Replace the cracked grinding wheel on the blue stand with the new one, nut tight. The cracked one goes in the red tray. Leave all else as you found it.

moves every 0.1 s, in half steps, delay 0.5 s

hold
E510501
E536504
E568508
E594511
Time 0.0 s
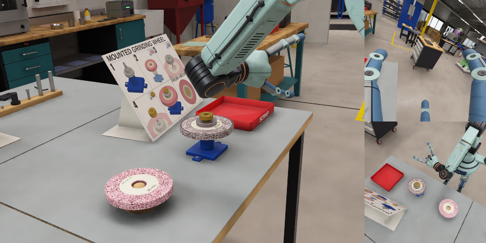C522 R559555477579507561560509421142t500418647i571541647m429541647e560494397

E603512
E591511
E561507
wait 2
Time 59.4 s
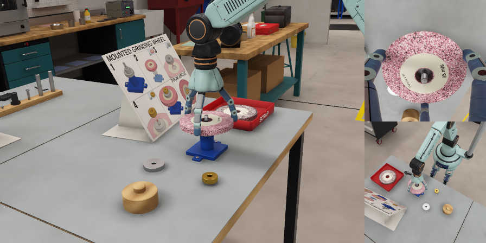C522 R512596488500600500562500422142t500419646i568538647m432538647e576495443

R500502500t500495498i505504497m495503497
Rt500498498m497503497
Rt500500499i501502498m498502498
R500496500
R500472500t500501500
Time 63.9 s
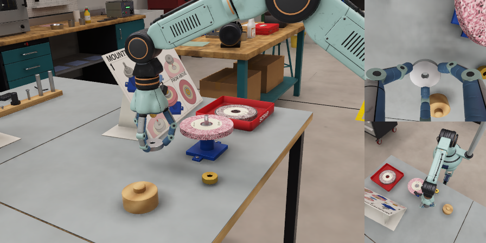C522 R476596469500600500562501422050t500466645i528517645m473516645e555511440

R597494550
R592500547
R568516535
R539528520
R516522509
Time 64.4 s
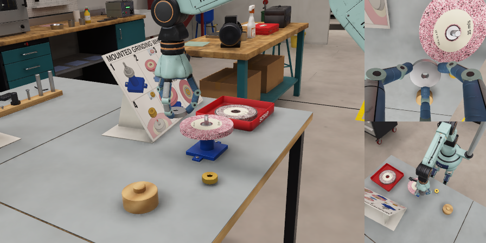C522 R496582480499600500562501422050t500466645i528517645m473516645e571497441

hold
hold
hold
R500504500
R500512500
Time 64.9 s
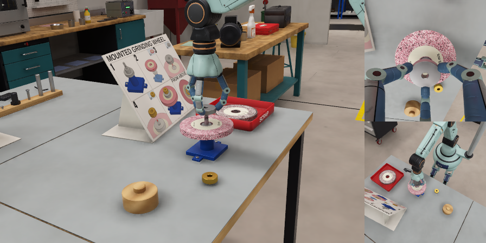C522 R512587488500600500562500422050t500466645i528517645m473516645e578493442

R501520498i457472467m543476469
R500526500
R500530500
R500530500t500529487i464478478m534480480
R500520500t500511497i486492496m513492496
R500510500t500499500i500501500m499500500
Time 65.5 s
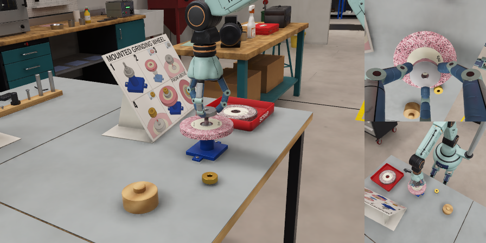C522 R512588488500600500562500422050t500466645i529517645m473516645e578494442

Rt500497500i502501500m498501500
Rt500496500i504502500m496502500
Rt500494501i506504501m493504501
Rt500494501i507504501m491504501
Rt500497500i507505501m491504501
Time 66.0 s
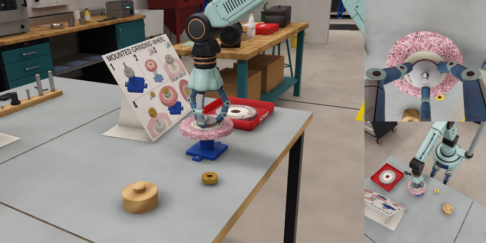C522 R512595488500600500562500422052t500465646i530517646m472517646e576495443

R501500498t500499500i507504501m491504501
R500480500i506504501
R500456497i502501501m497501501
R500442486t500510498i486492497m515492497
R500446468t500504500i496498500m504498500
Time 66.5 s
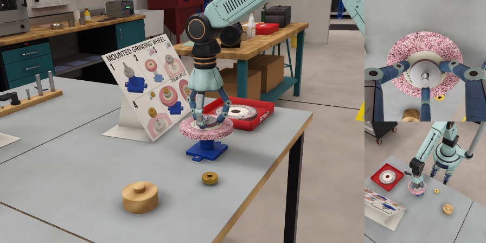C522 R512595488500600500562500422064t500458646i534519646m466520646e576495443

R496466439t500502501i497498500m504498500
R496488412t500507499i491495498m509495498
R496502397t500502500i498499500m502499500
R496508394t500511497i487492496m513493496
R495520399t500498501i501501501m499501501
